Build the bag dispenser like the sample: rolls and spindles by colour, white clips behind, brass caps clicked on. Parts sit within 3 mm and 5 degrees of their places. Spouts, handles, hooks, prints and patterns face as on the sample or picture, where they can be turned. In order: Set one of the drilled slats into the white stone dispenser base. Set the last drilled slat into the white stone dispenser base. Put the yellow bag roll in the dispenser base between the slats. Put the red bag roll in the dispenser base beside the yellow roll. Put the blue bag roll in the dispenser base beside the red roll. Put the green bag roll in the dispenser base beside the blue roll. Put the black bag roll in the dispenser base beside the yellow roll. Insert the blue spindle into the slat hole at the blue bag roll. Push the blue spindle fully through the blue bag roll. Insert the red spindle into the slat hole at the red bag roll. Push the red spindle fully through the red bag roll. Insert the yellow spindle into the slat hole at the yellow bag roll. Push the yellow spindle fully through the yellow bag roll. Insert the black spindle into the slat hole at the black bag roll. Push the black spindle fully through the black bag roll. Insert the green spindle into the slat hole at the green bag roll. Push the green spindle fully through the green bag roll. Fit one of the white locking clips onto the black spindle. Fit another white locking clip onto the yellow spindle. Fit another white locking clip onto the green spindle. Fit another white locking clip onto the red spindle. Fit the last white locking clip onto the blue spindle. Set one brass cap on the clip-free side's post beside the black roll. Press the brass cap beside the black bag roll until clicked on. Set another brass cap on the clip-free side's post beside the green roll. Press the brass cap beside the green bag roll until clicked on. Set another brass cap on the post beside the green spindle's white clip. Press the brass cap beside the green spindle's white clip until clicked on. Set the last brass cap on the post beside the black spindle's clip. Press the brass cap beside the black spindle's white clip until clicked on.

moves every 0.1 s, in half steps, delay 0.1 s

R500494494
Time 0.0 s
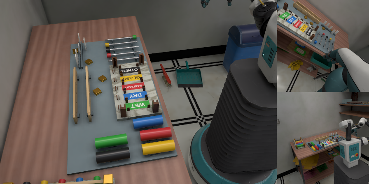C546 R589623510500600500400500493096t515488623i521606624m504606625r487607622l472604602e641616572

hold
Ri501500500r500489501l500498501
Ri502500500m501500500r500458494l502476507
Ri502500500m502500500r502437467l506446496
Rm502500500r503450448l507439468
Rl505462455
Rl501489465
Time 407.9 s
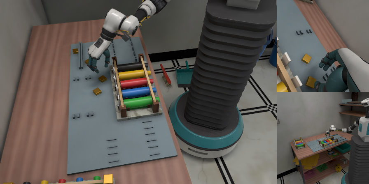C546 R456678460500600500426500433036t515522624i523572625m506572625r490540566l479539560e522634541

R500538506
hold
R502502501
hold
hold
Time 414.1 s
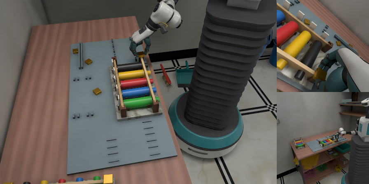C546 R503674486501600498402501482024t515527624i523566625m506566625r490543556l478542551e542642569

hold
R503500497t500512497i500494498m500495498
Rt500501500i500500501m500500501
R503496497t500498500i500502500m500502500
R503494497t500497500i500503500m500503500
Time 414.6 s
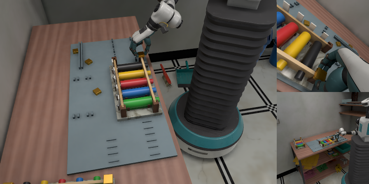C546 R503674486501600498402501482029t515525624i523568626m506568625r490543556l478542551e542642569

R503486497
R504478498
R513474500i500501500m500501500r500498504l500499503
R524480502t500499500i500501500m500501500
R531490503r500498507l501498506
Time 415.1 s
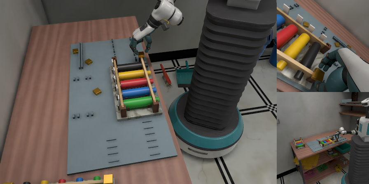C546 R506670486501600498402501482032t515523624i523570625m506570625r490541559l478541554e540642569

R531500503m500501500
R521508500r500500504l500500503
R511514499r500500502l500500502
R504516498r500500502l500500502
R504522498
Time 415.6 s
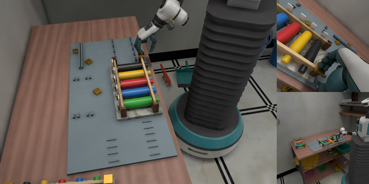C546 R509671487500600497402500481033t515523624i523570625m506571624r490540565l478539558e549647568

R506528500i501501500
R506534500m501501502
R506538500i501502501
R506538500m501502503
Ri501502502
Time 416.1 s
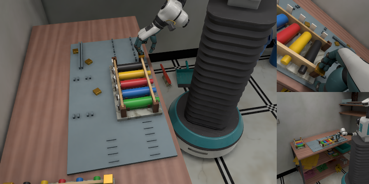C546 R509671486497600496402496482032t515523624i523570624m506570624r490541566l478539559e552648567

R506538500i501503502
Rm501503503
Rm501504504
Ri501505502m501505504
R506532500
R506518500m501506504
R503506500i502506502m501506504
R501492498
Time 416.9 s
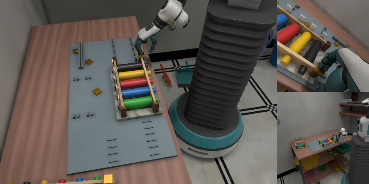C546 R509671487499600497402498482033t515523624i524570626m506570625r490541566l478539559e550648567

R503482497
R504474498i499500500m501506502
R504470498i499497499m500499499
R504468498500500500500m499497498
R503472497i499498499m499496497
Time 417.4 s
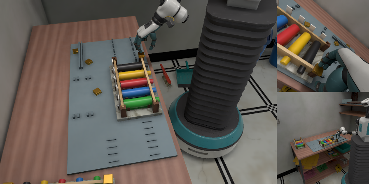C546 R509666487501600498402501482036t515523624i524572626m507574627r490541566l478539559e543644568

hold
hold
hold
B502497505
B507488519
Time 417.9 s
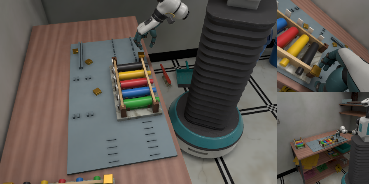C546 R509664486501600498402501481034t515523624i523571625m506571625r490541566l478539559e540642568

R501500496 B513476537
B517468550
B518467552
B515473542
B509485524
